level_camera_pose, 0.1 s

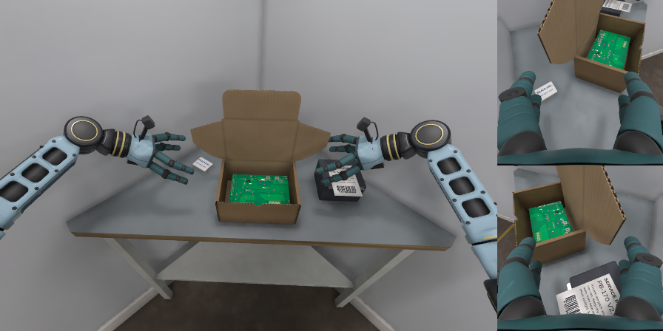R 213 446 437, -76 57 31, 38 1 92, 112, tips 19 -66 131, 19 66 131, -19 66 131, -19 -66 131. L -179 444 439, 78 57 27, 33 -1 -94, 112, tips 19 66 132, 19 -66 131, -19 -66 131, -19 66 132. Base. Head 3 47. Camera 601, 0 73 68, 100 0 0
R553611359424557531538501592112t500500500i500500500m500500500r500500500 L455611360578557527533499406112t500500500i500500500m500500500r500500500 B500500500 E500500

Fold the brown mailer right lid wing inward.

R548611360425558532539500592112 L463611364578557525530500405112t500499500i500499499r500499500
